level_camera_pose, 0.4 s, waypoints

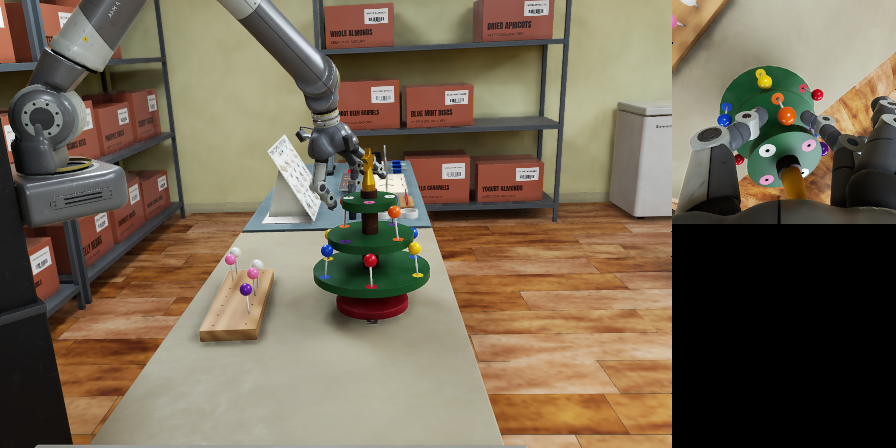R -2 321 1324, 14 97 20, 69 -24 68, 44, tips 0 -35 176, 30 115 164, 0 33 178, -30 115 164. Base. Camera 580, -1 28 96, 100 4 0
R500580581514597520569476568044t500500500i500500500m500500500r500500500 B500500500

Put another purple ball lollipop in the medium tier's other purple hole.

R483584578509597522549477584046t500498500i500510493m500501500r500509493
